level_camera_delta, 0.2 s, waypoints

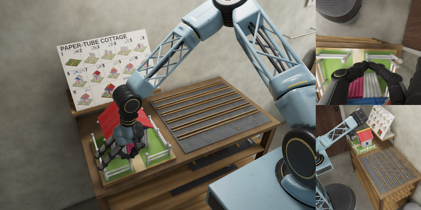R -141 750 629, -7 100 -3, -91 -8 -41, 0, tips 0 -10 175, 30 125 157, 0 8 176, -30 125 157. Base. Camera 870, -2 62 79, 100 3 0

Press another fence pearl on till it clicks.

R499492500500500500500t500502499i500500500m500497499r500500500 B500500500
